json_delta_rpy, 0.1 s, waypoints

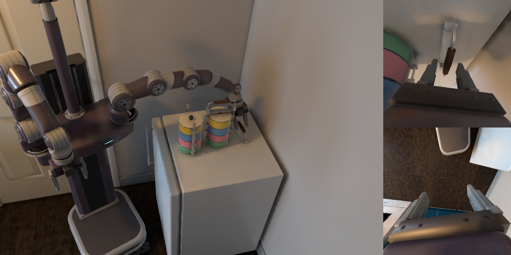R 321 -136 283, 0 0 -100, 0 100 0, 94. L 251 767 73, 38 10 -92, 25 94 21, 47. Base. Camera 1173 -200 1303, -59 41 -70, 54 84 4

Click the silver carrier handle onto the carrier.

{"right": {"position": {"x": -0.1, "y": -0.8, "z": -0.1}}, "left": {"position": {"x": 1.3, "y": 4.9, "z": -22.8}, "rotation": {"roll": -0.4, "pitch": 0.2, "yaw": 0.1}}, "base": {"forward": -0.4, "left": 0.3, "turn_left": 0.0}}
